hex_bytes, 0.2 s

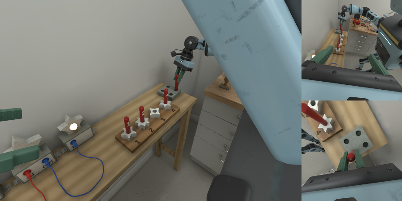R 148 461 774, -31 93 -19, -50 0 86, 20. L -220 196 167, 66 40 64, 70 -1 -71, 110. Base. Camera 566, -1 62 78, 100 1 0

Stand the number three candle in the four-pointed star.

8B980B6E17AF8018C7E13800800800800800800000800800800
